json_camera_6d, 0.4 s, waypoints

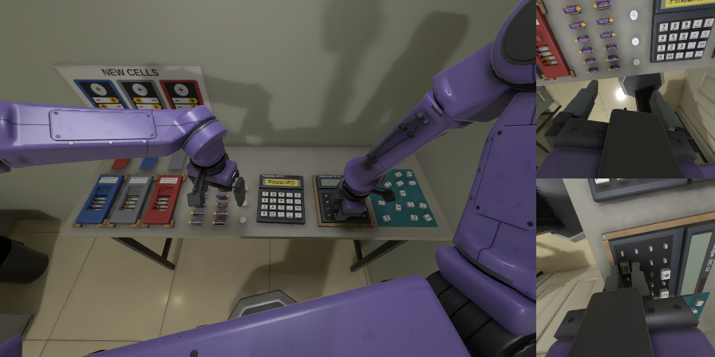R 223 105 660, 0 56 83, 1 -83 56, 23. L -117 40 538, 0 56 83, 95 26 -18, 94. Base. Camera 649, 0 -56 -83
{"right": {"position": [0.223, 0.105, 0.660], "rotation": [-1.000, -0.005, 0.004, 0.007, -0.825, 0.565], "gripper": 0.023}, "left": {"position": [-0.117, 0.040, 0.538], "rotation": [0.312, -0.785, 0.536, 0.950, 0.256, -0.178], "gripper": 0.094}, "base": [0.000, 0.000, 0.000]}

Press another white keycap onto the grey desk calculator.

{"right": {"position": [0.283, 0.094, 0.643], "rotation": [-1.000, -0.006, 0.005, 0.008, -0.824, 0.566], "gripper": 0.023}, "left": {"position": [-0.116, 0.039, 0.538], "rotation": [0.303, -0.786, 0.539, 0.953, 0.249, -0.173], "gripper": 0.094}, "base": [0.000, 0.000, -0.001]}
